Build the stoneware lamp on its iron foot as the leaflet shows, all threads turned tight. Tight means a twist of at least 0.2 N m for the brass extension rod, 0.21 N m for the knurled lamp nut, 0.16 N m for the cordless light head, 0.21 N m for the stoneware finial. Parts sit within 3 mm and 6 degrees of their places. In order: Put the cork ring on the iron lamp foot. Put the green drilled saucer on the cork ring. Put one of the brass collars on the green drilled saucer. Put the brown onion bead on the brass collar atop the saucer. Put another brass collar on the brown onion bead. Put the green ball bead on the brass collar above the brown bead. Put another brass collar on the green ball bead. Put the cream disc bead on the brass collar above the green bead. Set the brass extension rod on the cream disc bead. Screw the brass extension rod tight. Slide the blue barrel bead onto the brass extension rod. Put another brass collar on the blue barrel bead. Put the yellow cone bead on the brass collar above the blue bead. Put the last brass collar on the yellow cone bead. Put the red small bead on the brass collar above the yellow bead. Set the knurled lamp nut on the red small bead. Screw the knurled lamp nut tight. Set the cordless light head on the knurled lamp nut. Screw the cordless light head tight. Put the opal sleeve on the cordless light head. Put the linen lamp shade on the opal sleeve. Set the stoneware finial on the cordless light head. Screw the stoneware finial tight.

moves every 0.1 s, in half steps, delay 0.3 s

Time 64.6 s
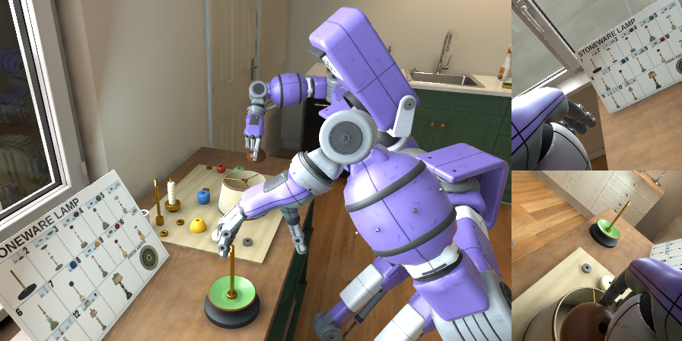C527 R508634549500600501484501401043t515507624i515586625m506545562r490543556e580579576 L509593366500600500600500491096t515512623i521394624m504394625r487393622e578597335

R478492396497498501500
R478490396
R477490393500498500500
R477492393500498500500
R479492394499498502500
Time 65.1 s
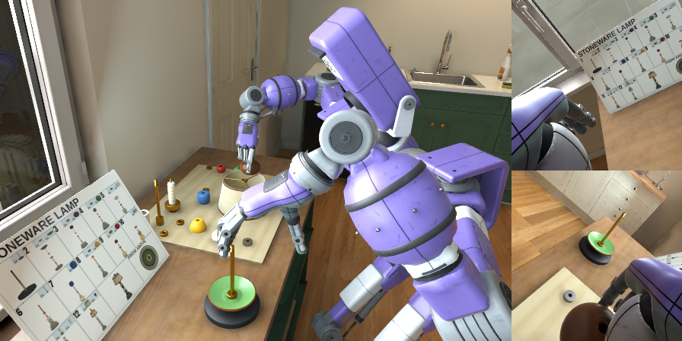C527 R502632521500600500486500401043t515507624i515586625m506545562r490543556e568580577 L509593366500600500600500491096t515512623i521394624m504394625r487393622e578597335

R479490397
R479490397497498501500
R479492399e394556443
R478492396e397548431
R478490396499498502500e402538420
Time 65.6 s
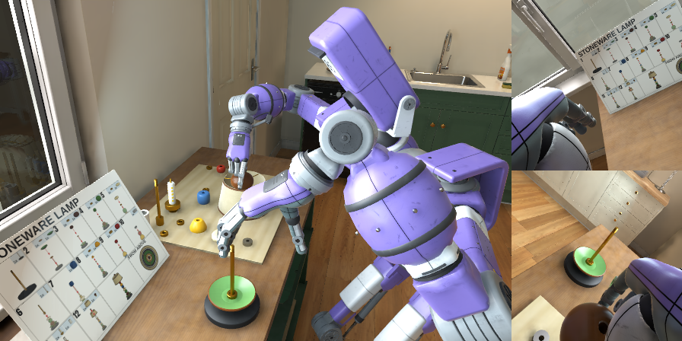C527 R497630492500600501488501401043t515507624i515586625m506545562r490543556e542592572 L509593366500600500600500491096t515512623i521394624m504394625r487393622e578597335

R480490395e410530411
R480490395500498500500e419522407
R479492399e431512407
R479492394499498502500e438504401
R479490394
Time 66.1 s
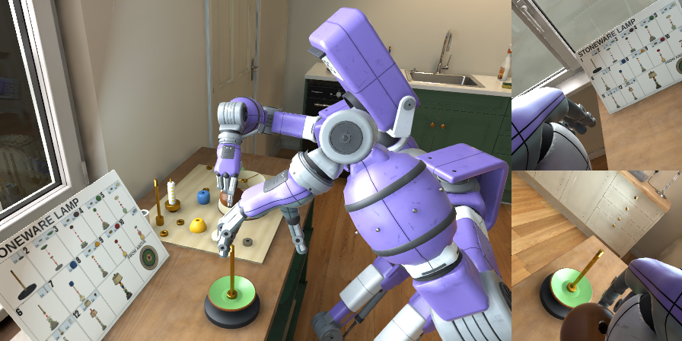C527 R491628463500600500490500401043t515507624i515586625m506545562r490543556e514604552 L509593366500600500600500491096t515512623i521394624m504394625r487393622e578597335

R479490399499498502500
R479492401
R482494417
R487494440
R494496469
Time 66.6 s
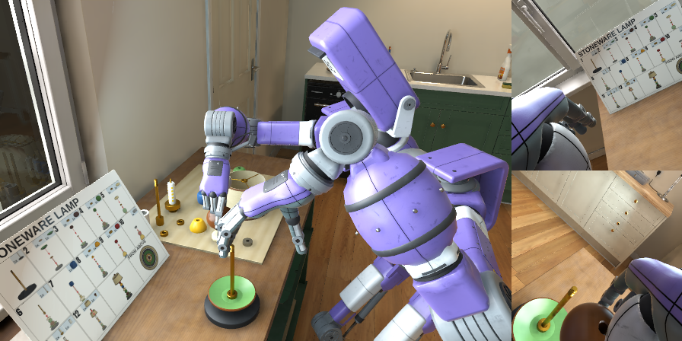C527 R485626435500600501492501400043t515507624i515586625m506545562r490543556e499606525 L509593366500600500600500491096t515512623i521394624m504394625r487393622e578597335

hold
hold
hold
R521500500500498500500
R544500499
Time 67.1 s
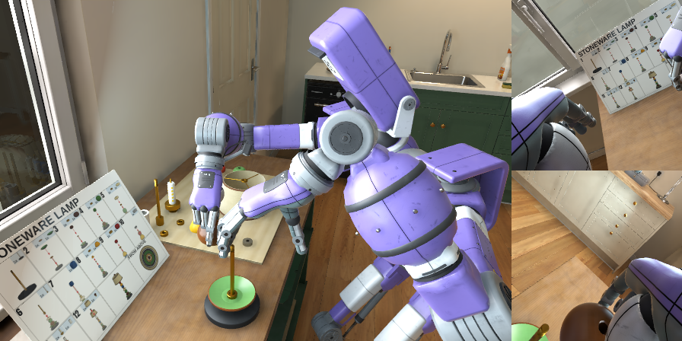C527 R482625420500600501492501400043t515507624i515586625m506545562r490543556e495605511 L509593366500600500600500491096t515512623i521394624m504394625r487393622e578597335

R552500501
R545502502
R528508499501500498500
R510516499
R503520499
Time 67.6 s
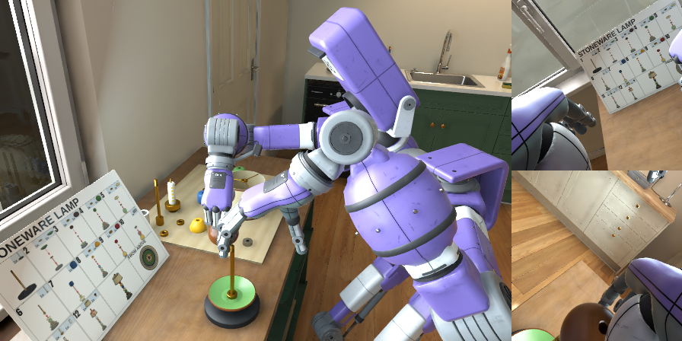C527 R490625421499600500493500400043t515507624i515586625m506545562r490543556e496606513 L509593366500600500600500491096t515512623i521394624m504394625r487393622e578597335

R500520500
R500524500
R500528500e503510506
R497526501499500493500e503510506
R495520502498500483500e503512506
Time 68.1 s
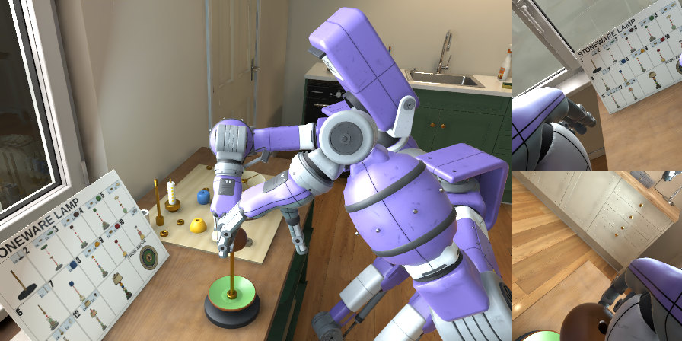C527 R494630421500600501493501400043t515507624i515586625m506545562r490543556e496608513 L509593366500600500600500491096t515512623i521394624m504394625r487393622e578597335

R495520502498500474500
R495522502497502469500
R493522501498502467500
R493524501498500467500
R495532502498500471500
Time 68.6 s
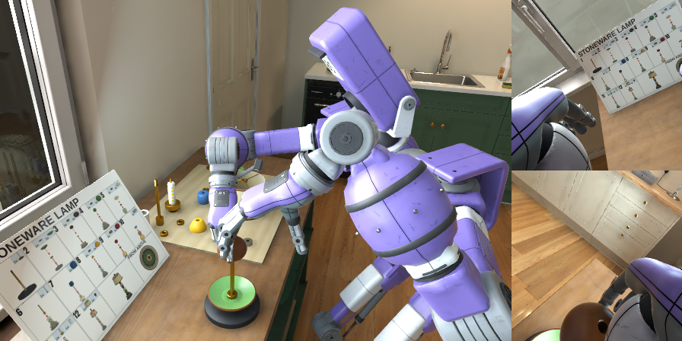C527 R493637421512599500493501400043t515508624i515586625m506545562r490543556e497612514 L509593366500600500600500491096t515512623i521394624m504394625r487393622e578597335

R495544502498500478500
R497562501498500487500
R499576502
R499572502
R499562502
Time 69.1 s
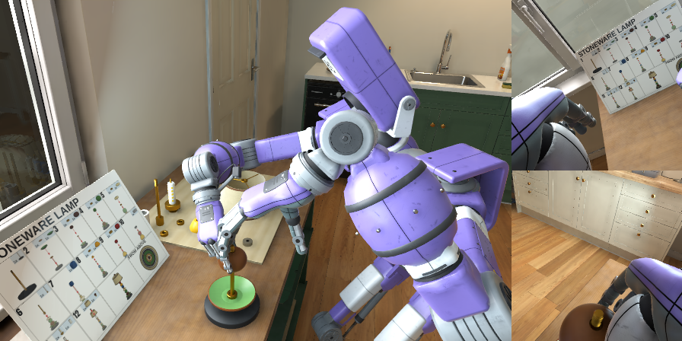C527 R493645420539592498493501400042t515508624i515586625m506545562r490543556e499619513 L509593366500600500600500491096t515512623i521394624m504394625r487393622e578597335

R500544500
R499528502
R499514502
hold
hold
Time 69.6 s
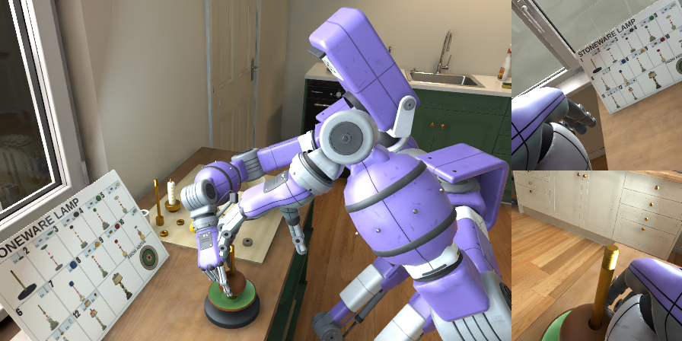C527 R493663420541591498493501400042t515509624i515586625m506545562r490543556e502628513 L509593366500600500600500491096t515512623i521394624m504394625r487393622e578597335

Rt501512500i501486500
Rt500505501i500495501m500500502
Rt500494501i500505501m500499505r500499503
Rt500487500i500516499m500499509r500499505
Rt500482498m500499509r500499505
Rt500486498i500510498m500500506r500499506
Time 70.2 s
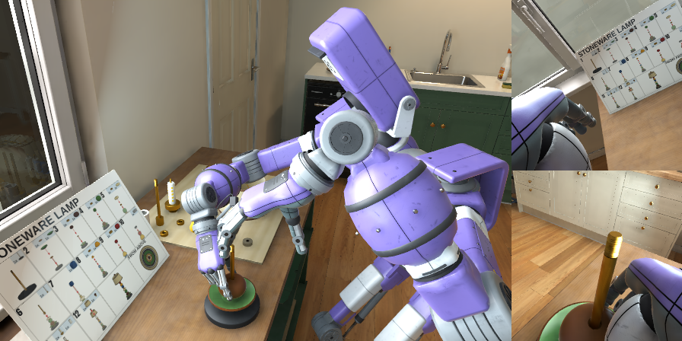C527 R493664421540591498492501400043t516508625i515587626m506545563r490543556e503629513 L509593366500600500600500491096t515512623i521394624m504394625r487393622e578597335

Rt499491498i500504498m500500503r500499505
Rr500499504
Rt500499500
hold
hold
